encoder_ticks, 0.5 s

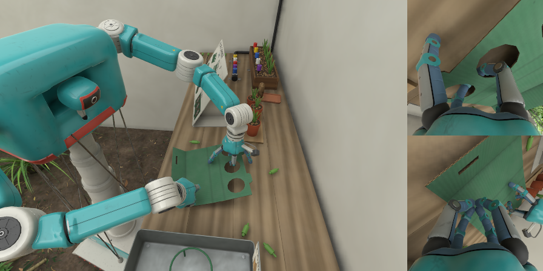R joints 54 28 -54 74 88 -62 -4, 509 -28 46, -1 63 -77, 71 55 44, 6, tips 0 -9 123, 9 0 123, 0 10 124, -9 0 123. L joints 72 25 -73 47 -96 78 -28, 577 169 23, -5 -3 -100, 46 -89 1, 0, tips 0 5 111, 76 0 122, 0 -3 110, -79 0 120. Torso joints 505. Camera 728 -400 656, -32 69 -65, 91 41 -1
2667,2363,1435,2891,3047,1343,2003,6,0,-9,123,9,0,123,0,10,124,-9,0,123,2871,2328,1215,2583,957,2940,1732,0,0,5,111,76,0,122,0,-3,110,-79,0,120,505

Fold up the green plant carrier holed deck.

2697,2280,1445,2688,3124,1266,1741,6,0,-9,123,10,0,124,0,10,123,-10,0,123,2871,2328,1214,2585,955,2939,1734,0,0,-4,103,76,0,122,0,12,97,-76,0,121,505
